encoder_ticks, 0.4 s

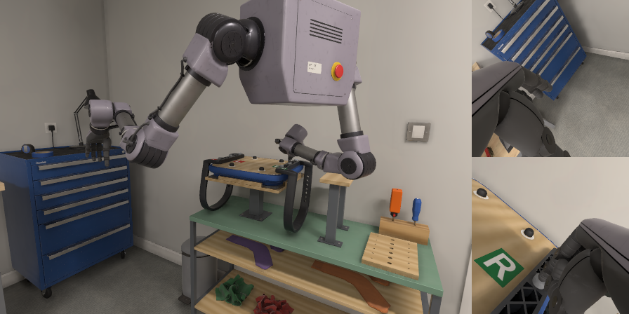R joints -21 3 122 -42 -62 59, 376 -388 1033, 28 -23 -93, 61 -71 36, 0, tips 21 44 80, 20 47 124, 5 43 75, -11 40 66, -27 38 60. L joints 24 24 90 24 -77 0, 593 423 1066, 0 0 -100, -100 0 0, 96, tips 15 12 123, 26 -105 124, 5 -106 125, -16 -106 122, -40 -102 103. Torso joints 613. Base. Camera -519 555 1263, 81 -55 -17, -56 -83 2
1807,2082,3436,1570,1340,2719,0,21,44,80,20,47,124,5,43,75,-11,40,66,-27,38,60,2318,2324,3074,2323,1174,2049,96,15,12,123,26,-105,124,5,-106,125,-16,-106,122,-40,-102,103,613,0,0,2048

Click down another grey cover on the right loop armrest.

1810,2084,3435,1582,1328,2712,0,21,44,80,20,47,125,5,43,75,-11,40,66,-27,38,60,2318,2326,3076,2325,1172,2050,96,15,12,123,26,-105,124,5,-106,125,-16,-106,122,-40,-102,103,612,0,0,2048
